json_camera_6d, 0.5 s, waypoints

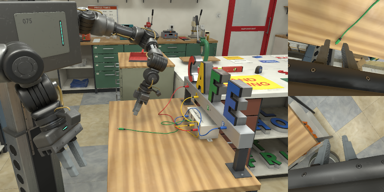R -167 178 578, 38 90 23, -31 36 -88, 28. L -46 83 1226, -39 88 28, 16 37 -92, 28. Base. Camera 637, 0 -93 -38
{"right": {"position": [-0.167, 0.178, 0.578], "rotation": [0.871, -0.264, -0.414, -0.309, 0.360, -0.880], "gripper": 0.028}, "left": {"position": [-0.046, 0.083, 1.226], "rotation": [0.907, 0.311, 0.283, 0.159, 0.368, -0.916], "gripper": 0.028}, "base": [0.000, 0.000, 0.000]}

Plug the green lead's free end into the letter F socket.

{"right": {"position": [-0.167, 0.178, 0.577], "rotation": [0.871, -0.264, -0.414, -0.309, 0.361, -0.880], "gripper": 0.028}, "left": {"position": [-0.096, 0.128, 1.209], "rotation": [0.911, 0.411, 0.033, -0.137, 0.376, -0.916], "gripper": 0.028}, "base": [0.000, 0.000, 0.000]}
